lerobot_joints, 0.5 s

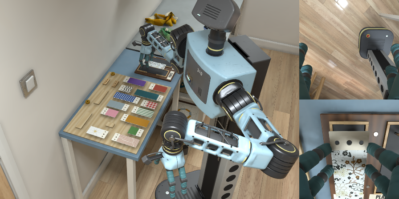R joints -17 20 77 89 22 -104 59, 89 -647 67, 0 -1 -100, -65 -76 0, 45, tips 19 -30 131, 19 31 131, -19 31 131, -19 -31 131. L joints 151 79 -131 113 107 -105 122, 384 369 397, 0 0 -100, 0 -100 0, 112, tips 19 66 131, 19 -66 131, -19 -66 131, -19 66 131. Torso joints 789. Base. Camera 676 936 1288, -27 -69 -67, -94 35 2
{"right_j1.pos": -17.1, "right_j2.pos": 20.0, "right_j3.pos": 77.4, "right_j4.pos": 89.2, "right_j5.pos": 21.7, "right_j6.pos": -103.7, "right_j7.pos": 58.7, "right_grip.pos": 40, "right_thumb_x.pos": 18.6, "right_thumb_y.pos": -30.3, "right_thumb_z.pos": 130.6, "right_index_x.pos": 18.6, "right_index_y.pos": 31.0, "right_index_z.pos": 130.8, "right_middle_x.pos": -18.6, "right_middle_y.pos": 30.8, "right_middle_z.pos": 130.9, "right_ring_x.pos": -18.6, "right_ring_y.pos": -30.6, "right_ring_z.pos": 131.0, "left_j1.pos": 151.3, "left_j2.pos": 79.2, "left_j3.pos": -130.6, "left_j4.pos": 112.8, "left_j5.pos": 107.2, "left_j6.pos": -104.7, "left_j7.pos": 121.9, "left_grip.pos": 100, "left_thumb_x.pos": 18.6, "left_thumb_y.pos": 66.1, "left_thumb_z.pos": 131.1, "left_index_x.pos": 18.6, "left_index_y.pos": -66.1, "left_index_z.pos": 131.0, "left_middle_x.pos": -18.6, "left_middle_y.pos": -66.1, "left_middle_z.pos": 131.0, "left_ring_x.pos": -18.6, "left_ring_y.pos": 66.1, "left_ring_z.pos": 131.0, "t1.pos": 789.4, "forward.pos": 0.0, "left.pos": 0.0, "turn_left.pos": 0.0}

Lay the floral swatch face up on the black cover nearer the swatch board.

{"right_j1.pos": -17.0, "right_j2.pos": 19.6, "right_j3.pos": 77.1, "right_j4.pos": 89.7, "right_j5.pos": 21.4, "right_j6.pos": -103.6, "right_j7.pos": 58.9, "right_grip.pos": 27, "right_thumb_x.pos": 18.6, "right_thumb_y.pos": -18.2, "right_thumb_z.pos": 128.0, "right_index_x.pos": 18.6, "right_index_y.pos": 11.2, "right_index_z.pos": 126.0, "right_middle_x.pos": -18.6, "right_middle_y.pos": 11.1, "right_middle_z.pos": 125.9, "right_ring_x.pos": -18.6, "right_ring_y.pos": -10.6, "right_ring_z.pos": 126.1, "left_j1.pos": 151.3, "left_j2.pos": 79.2, "left_j3.pos": -130.6, "left_j4.pos": 112.8, "left_j5.pos": 107.2, "left_j6.pos": -104.7, "left_j7.pos": 121.9, "left_grip.pos": 100, "left_thumb_x.pos": 18.6, "left_thumb_y.pos": 66.1, "left_thumb_z.pos": 131.1, "left_index_x.pos": 18.6, "left_index_y.pos": -66.1, "left_index_z.pos": 131.0, "left_middle_x.pos": -18.6, "left_middle_y.pos": -66.1, "left_middle_z.pos": 131.0, "left_ring_x.pos": -18.6, "left_ring_y.pos": 66.1, "left_ring_z.pos": 131.0, "t1.pos": 789.4, "forward.pos": 0.0, "left.pos": 0.1, "turn_left.pos": 0.0}
